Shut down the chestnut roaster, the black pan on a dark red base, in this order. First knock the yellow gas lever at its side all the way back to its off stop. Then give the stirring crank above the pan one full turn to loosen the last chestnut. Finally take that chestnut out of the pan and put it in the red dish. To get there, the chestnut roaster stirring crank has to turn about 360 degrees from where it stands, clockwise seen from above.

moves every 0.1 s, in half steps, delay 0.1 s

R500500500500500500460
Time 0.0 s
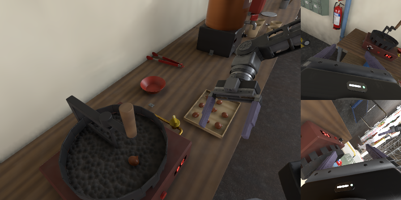C544 R544597317454541421568459439110e638524337 L540597184413535535534493594110e665527185

R498502501503498501460
R497504504507494501460
R496508509514490502500
R491514513523484502460
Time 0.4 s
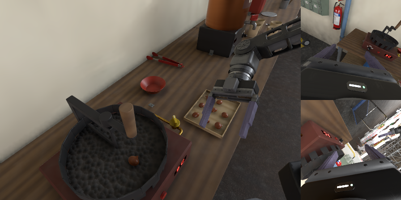C544 R544598317455543422569461439102e637524337 L540597184413535535534493594110e665527185

R490518516528482502460
R488520517530480501460
R489520519530478501467
R489518519530478503500
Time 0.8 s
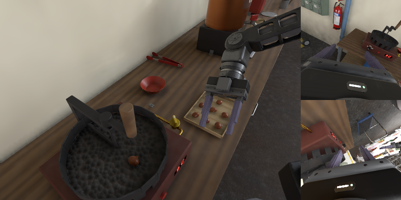C544 R542602321465558426577473443066e632524338 L540597184413535535534493594110e665527185

R487518520530480503500
R487518520530480503500
R489520519530478503500
R488518521530478503500
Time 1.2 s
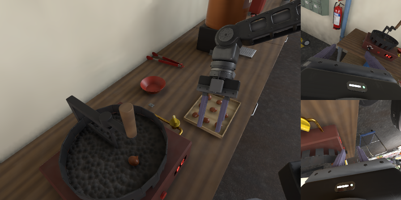C544 R539607326477575438588489453042e627523338 L540597184413535535534493594110e665527185

R487518522530480503500
R488518521530480503500
R488518521530478503500
R487516522530478503500
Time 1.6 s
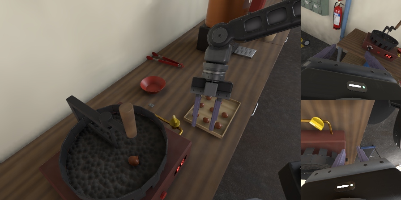C544 R536610330484586452594498465042e622523338 L540597184413535535534493594110e665527185

R487516522530480503500
R487516522532480502500
R487516522532480502500
R487514522530478503500
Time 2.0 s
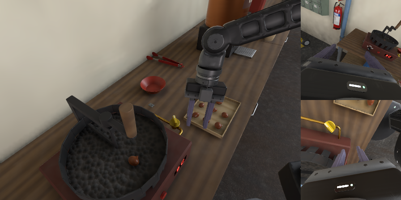C544 R533615336489596474599507484042e619523337 L540597184413535535534493594110e665527185

R487514522530478503500
R485514523530480503500
R485514523530480503500
R487514522530478503500
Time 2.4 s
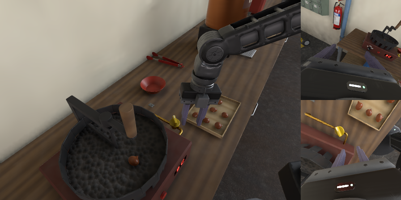C544 R529618342490599495599510503042e615523336 L540597184413535535534493594110e665527185

R487514522530478503500
R485512523530480503500
R485512523530480503500
R485512523530478503500
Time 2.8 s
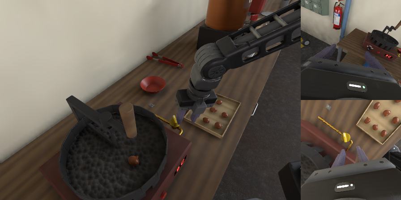C544 R526621347488598517597508521042e613523335 L540597184413535535534493594110e665527185

R485512523530480503500
R485512523530480503500
R485516523525482501500
R485524523519486502500
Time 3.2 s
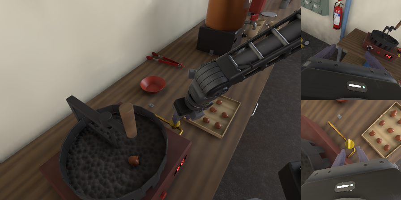C544 R522625352483592536592503538042e609523335 L540597184413535535534493594110e665527185

R487534522513492503500
R489538523507496501460
R492534520502498499460
R496526513500500500460
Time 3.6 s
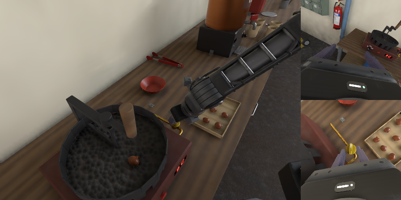C544 R519632357480588542590500543042e603525334 L540597184413535535534493594110e665527185

R499514507
R501504502500500500460
hold
hold
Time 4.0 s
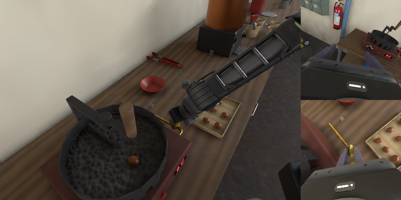C544 R518635358480588542590500543019e600526334 L540597184413535535534493594110e665527185

hold
hold
hold
R500498504500492500500
R499498507500484500500
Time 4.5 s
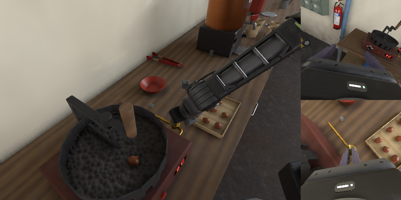C544 R518635358480588542590500543010e600526334 L540597184413535535534493594110e665527185

R499496507500474500500
R499496507501466502500
R498496505501462502500
R498496505500462500500
